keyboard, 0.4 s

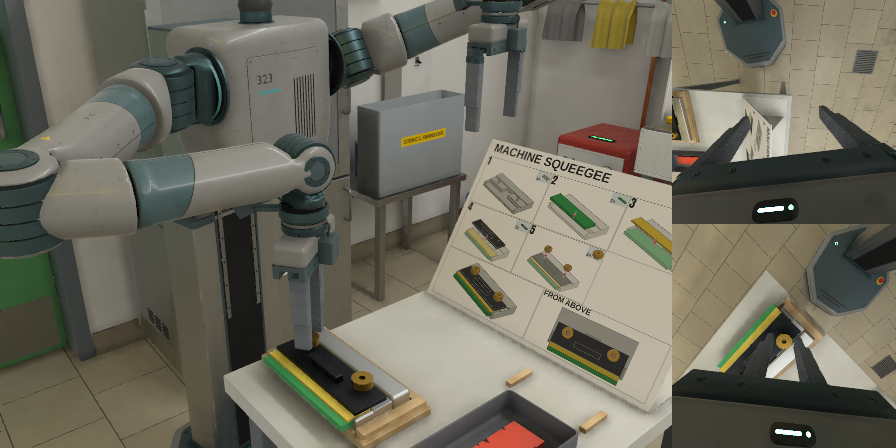R -50 514 798, 0 100 1, 31 -1 95, 38. L 279 283 1145, 0 100 0, 66 0 75, 128. Base. Camera 579, -1 39 92, 100 2 0

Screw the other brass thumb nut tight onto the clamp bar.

R> f1 q24 x38
